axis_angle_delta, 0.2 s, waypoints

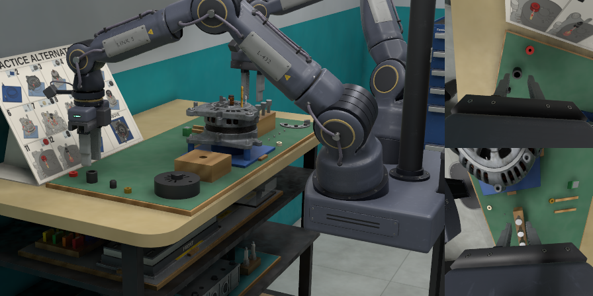R 434 -147 128, 0 0 -100, 100 -6 0, 30. L 590 348 67, 0 0 -100, 20 -98 0, 38. Base. Camera -387 1596 547, 44 -85 -28, -89 -46 1

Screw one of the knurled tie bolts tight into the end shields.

right position: -0.1 0.0 -1.4
left position: 0.0 0.0 0.0
base: 0.0 0.0 0.0
